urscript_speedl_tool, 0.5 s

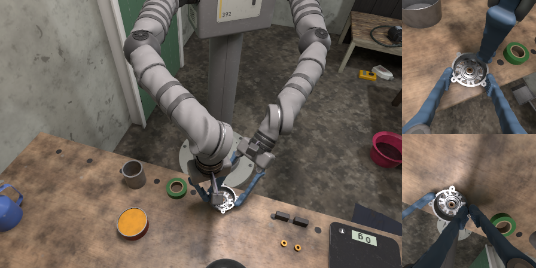R 21 684 352, 0 100 0, -95 0 -32, 2. L 82 704 371, -52 69 -50, -69 0 72, 67. Camera 727, 0 77 64, 100 0 0

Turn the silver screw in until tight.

speedl(in_tool([-0.001, 0.000, 0.000, 0.01, 0.01, 2.06]), a=5) # right
rq_move(255) # right
speedl(in_tool([0.000, 0.000, 0.000, 0.00, 0.00, 0.00]), a=5) # left
rq_move(136) # left
